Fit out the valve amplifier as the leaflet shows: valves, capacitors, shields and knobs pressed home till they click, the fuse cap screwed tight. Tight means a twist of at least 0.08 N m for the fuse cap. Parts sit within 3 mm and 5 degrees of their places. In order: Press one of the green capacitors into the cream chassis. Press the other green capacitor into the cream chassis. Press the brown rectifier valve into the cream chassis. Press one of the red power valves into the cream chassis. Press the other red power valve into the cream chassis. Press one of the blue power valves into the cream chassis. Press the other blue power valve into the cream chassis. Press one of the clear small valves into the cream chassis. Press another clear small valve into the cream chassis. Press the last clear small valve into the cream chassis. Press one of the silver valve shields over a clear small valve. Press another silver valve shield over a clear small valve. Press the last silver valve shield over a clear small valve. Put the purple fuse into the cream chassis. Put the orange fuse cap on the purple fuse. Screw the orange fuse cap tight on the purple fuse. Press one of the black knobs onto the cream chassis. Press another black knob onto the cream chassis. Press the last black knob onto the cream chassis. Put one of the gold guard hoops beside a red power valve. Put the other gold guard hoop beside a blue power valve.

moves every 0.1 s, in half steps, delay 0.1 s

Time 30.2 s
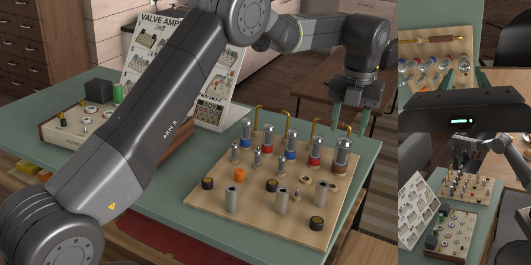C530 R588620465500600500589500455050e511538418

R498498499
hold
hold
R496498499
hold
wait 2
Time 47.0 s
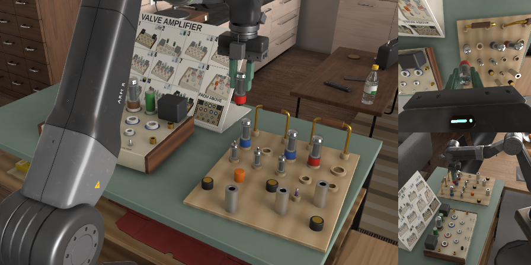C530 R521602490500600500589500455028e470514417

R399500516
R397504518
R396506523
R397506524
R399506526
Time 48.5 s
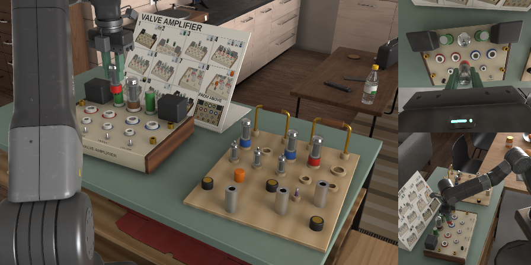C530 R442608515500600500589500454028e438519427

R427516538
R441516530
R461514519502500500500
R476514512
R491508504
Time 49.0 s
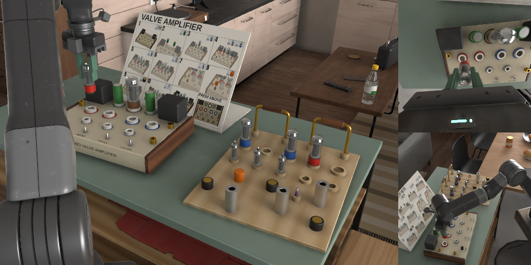C530 R423612525500600500589500455028e428528436

hold
hold
hold
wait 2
R504498499
R506498499
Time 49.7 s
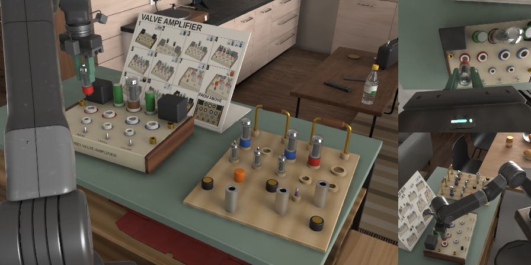C530 R422613526500600500589500455028e428529436

R506500499
hold
hold
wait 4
R501516498
R500536498
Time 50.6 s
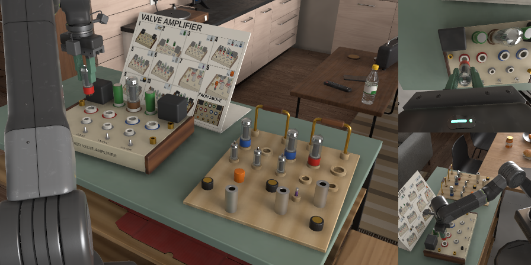C530 R422614526500600501589500455028e428529436

R500546498
R501542498
R501536498
R501528498
R501522498
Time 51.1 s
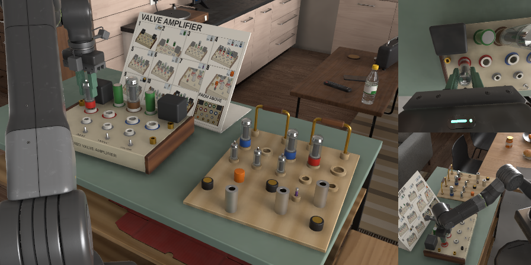C530 R422625526500600500589500454028e427532439

R501522498
R502524500498500500500
hold
R501522498
hold
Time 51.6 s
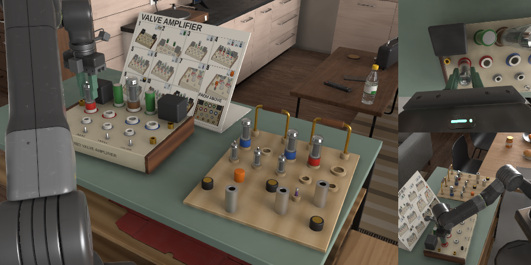C530 R422626526500600501589500455028e427533440

R501520498
R501510498
R501500498498500500517
R501498498
hold
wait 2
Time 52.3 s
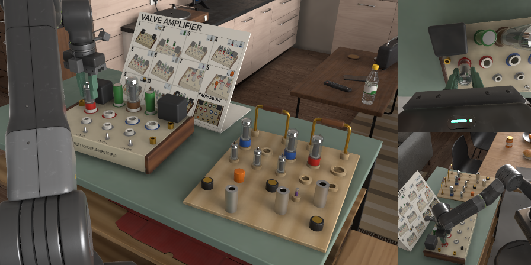C530 R422626526500600500589500455029e427533440

hold
R501494498
R501478498
R503458497
R509434494
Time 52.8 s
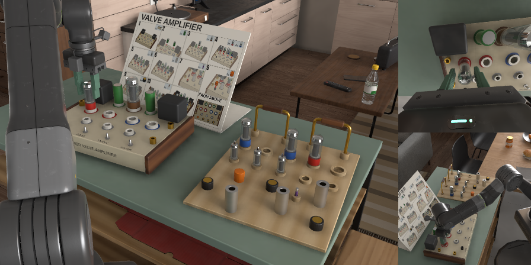C530 R422624526500600500589500455045e427532439

R518418490
R529420483
R540434476
R552456469
R565476464
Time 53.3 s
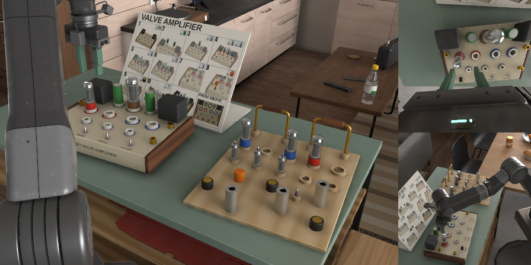C530 R428605523500600500589500455045e431525432

R581494458
R590504454
R594508453
R596508453
R596508455
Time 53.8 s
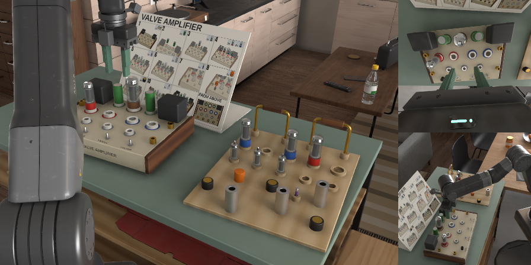C530 R450603511499600500589500455045e441516424

R597508457
R597508458
R597510458
R597508458
R597508460
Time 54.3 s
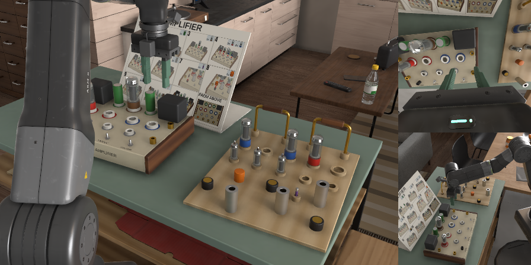C530 R476606500499600500589501455045e452512418

R598508462
R598508464
R598508464
R599510466
R601510468
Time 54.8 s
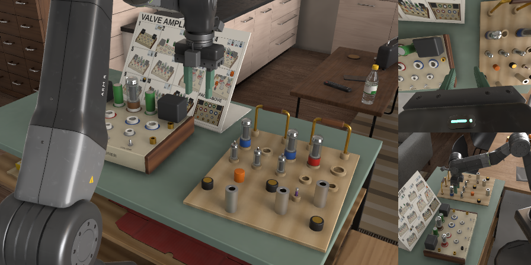C530 R503609490499600500589500455045e464512415

R601508468
R600508470
R598508473
R600508472
R601510474
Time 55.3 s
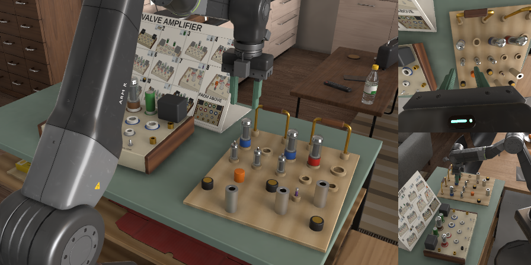C530 R531611482499600500589500455045e477516416

R599512476
R599514476
R598518479
R594522480
R578524483
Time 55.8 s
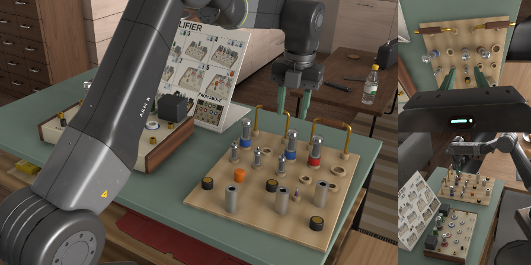C530 R559615475499600500589500455045e493525419

R561526488
R537526493
R519522495
R505510497
hold
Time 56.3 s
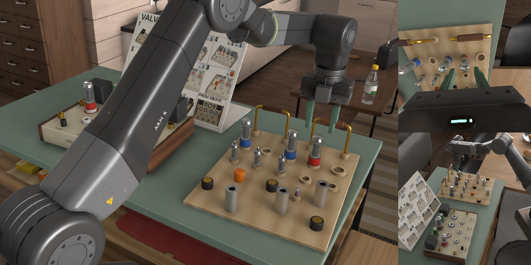C530 R574623473500600500589500455045e504534421

hold
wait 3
R495498497
R493498497
hold
hold
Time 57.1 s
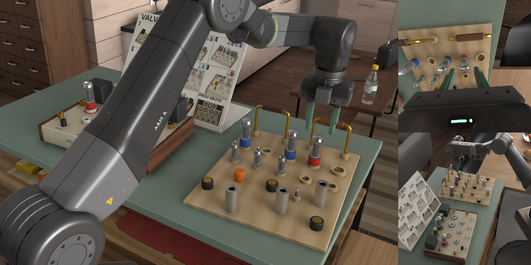C530 R574623473500600500589500455045e503534421

hold
R500518498
R500538498
R498550499
R498550499502500500500
R497544497
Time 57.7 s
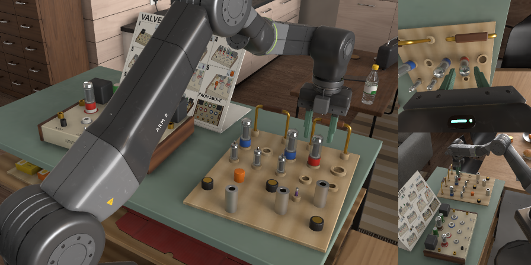C530 R574630473500600500589500455045e505536422

R499532496
R500514498
R498502499
hold
R498498499500498500460
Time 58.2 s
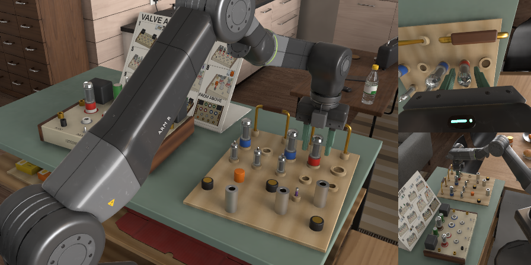C530 R574638473500600500589500455045e506539424

R498498499500498500460
R500498498500500500460
hold
R498498499500500500466
hold
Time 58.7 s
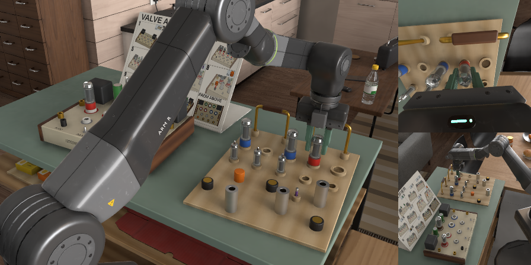C530 R574638473500600500589500455028e506539424

hold
hold
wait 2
R499478496
R497456497
R494430499
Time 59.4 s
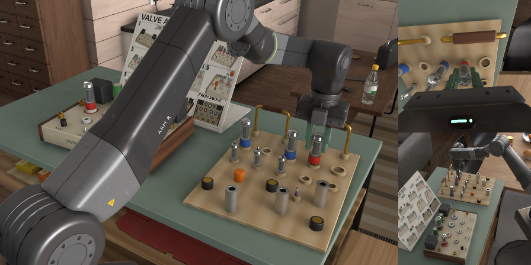C530 R573634473500600500589500455028e505537423

R488414501
R480412501
R469420501
R457428502
R446436505
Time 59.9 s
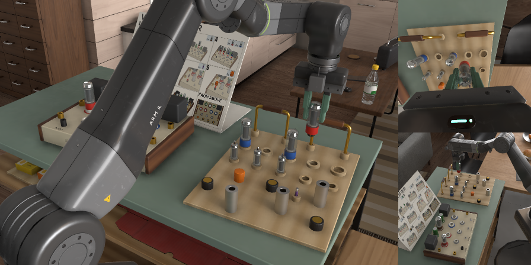C530 R568614473500600500589500455028e499529419

R434446507
R424456510
R414470512
R405480514
R399492518
